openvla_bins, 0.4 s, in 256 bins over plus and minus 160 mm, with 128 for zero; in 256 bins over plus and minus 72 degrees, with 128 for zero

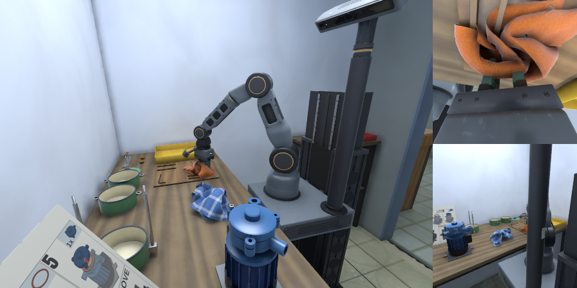R -60 119 996, 3 95 30, -70 -19 69, 24. Base. Camera 445, -2 -95 -30

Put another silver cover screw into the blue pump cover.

128 128 128 128 128 128 39 128 128 128
